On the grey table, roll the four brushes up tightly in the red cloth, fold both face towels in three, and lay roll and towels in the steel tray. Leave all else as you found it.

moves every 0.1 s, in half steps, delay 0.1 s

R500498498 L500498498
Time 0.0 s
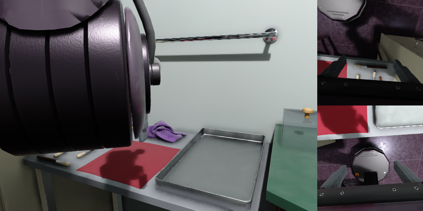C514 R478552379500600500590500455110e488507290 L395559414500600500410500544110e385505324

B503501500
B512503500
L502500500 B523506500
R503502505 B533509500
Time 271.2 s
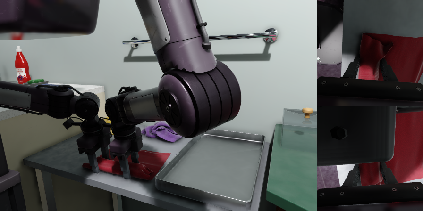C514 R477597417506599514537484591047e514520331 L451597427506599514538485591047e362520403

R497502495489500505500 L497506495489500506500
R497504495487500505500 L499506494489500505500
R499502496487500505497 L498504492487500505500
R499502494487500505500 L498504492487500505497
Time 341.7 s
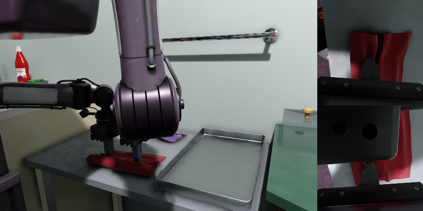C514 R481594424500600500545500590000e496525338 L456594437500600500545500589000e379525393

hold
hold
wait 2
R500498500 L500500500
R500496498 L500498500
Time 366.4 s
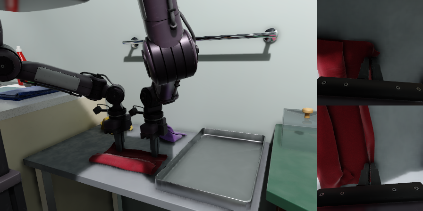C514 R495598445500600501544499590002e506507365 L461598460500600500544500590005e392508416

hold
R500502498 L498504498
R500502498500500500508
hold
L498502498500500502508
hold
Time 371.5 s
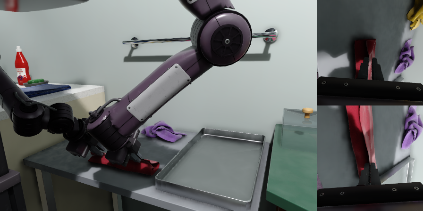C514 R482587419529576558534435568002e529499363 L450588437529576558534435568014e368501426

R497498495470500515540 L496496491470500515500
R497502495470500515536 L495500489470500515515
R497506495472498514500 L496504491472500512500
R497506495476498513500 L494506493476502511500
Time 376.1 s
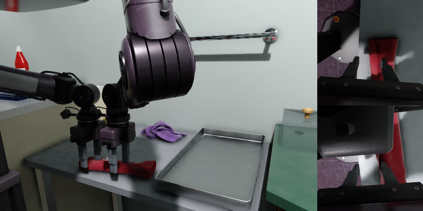C514 R469589409497600493545507589050e500509334 L444591422498600495545506589050e368507395

R492502483504500499500 L490502482502500500500
R493504485 L490502482504500499500
R493506485502500498500 L490504482
R493506485503500497500 L492504483502500500500
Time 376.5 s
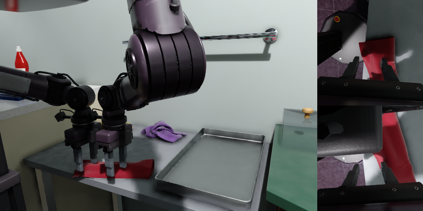C514 R468590406497600495545506589050e504508332 L442591418498600497545504589050e363505396

R495506487 L495506485503500497500
R495508487504500499500 L495508487505500497500
R493510487504500499500 L493508487
R496506493504500499500 L494506493502500500500
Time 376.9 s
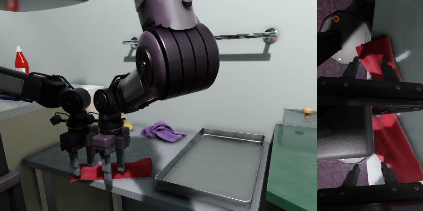C514 R466591404499600497545503589050e508507332 L441592415499600499545501590050e360504400

L497502497
hold
hold
hold
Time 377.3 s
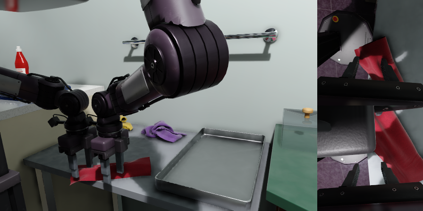C514 R466592402499600499545501589050e510507332 L440593414500600500545500590050e359503401

R500498498500500500490 L500496498
R500494498 L500482498
R500490498 L500466498
R500486498 L500460500
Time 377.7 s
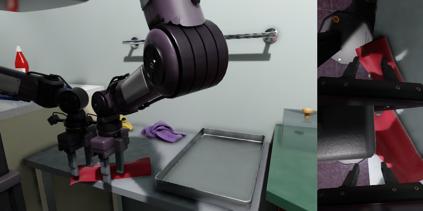C514 R466592402499600499545501589047e510506331 L440591414500600500545500590050e358503400

R500484498 L500462498500498500500
R500484500500504498500 L498464502500488500500
R498482502500510498500 L495466507500478500500
R499478504500512500500 L491470514500474500500
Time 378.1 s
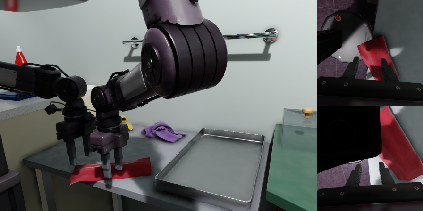C514 R466588403500600499547501588040e509506330 L440583415500600500539500592050e357503396

R499478506500512500500 L488472519500472500500
R500478508502510500500 L485472526500472500500
R500482508502510500500 L482472531500472500500
R500486510500512500500 L480474531502472500500
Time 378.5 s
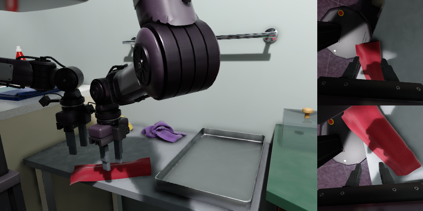C514 R466584404500600499553501585040e507507329 L437577419500600500522500598050e357502387

R498490511500512500500 L480476531502474500500
R497494513500518498500 L483480532500474500500
R497498515502524498500 L486482532500472502500
R497500515502526500500 L488482529500470502500
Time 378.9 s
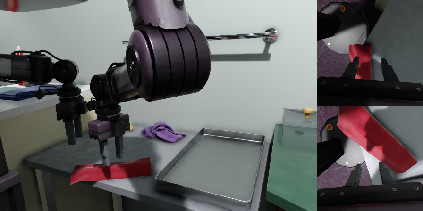C514 R465582407500600499564500577040e504507329 L433572427500600500498500600050e360501378

R500500516500526500500 L488482527500466500500
R498498519500526500500 L489484525500466500500
R496498521500526500500 L489484527502466500500
R497500523500526500500 L492484530502466500500
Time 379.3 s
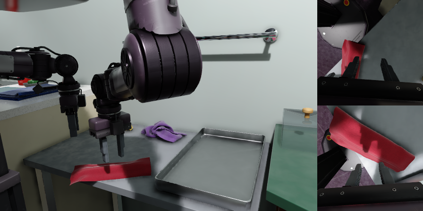C514 R465582412500600500578500562040e502508332 L430568433500600499473501596050e365502373

R497500523500526500500 L492484530500466500500
R496498521500528500500 L492484530500466500500
R496498521502528500500 L492486528500466502500
R498500517502526500500 L494488528500466502500
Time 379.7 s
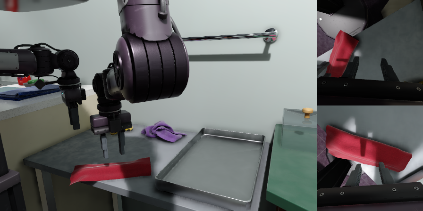C514 R464582417500600499589500545040e498509335 L429565440501600500449501586050e371503371

R497500515500524500500 L494488530500466500500
R497500515500522500500 L495488532500466500500
R497504513500520500500 L495490532500468500500
R498510511500518500500 L495490532502466500500
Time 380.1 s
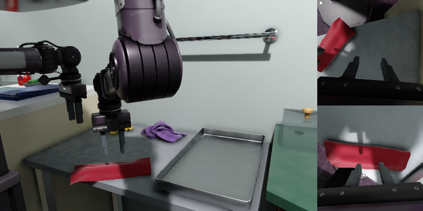C514 R464582421500600499596500528040e496510338 L427562447500600499428501570050e376505373

R496512509502518500500 L497490531502466500500
R497514507502518500500 L497492531500466502500
R497514507500516500500 L498494529500468500500
R499510504500510500500 L500498518500480500500
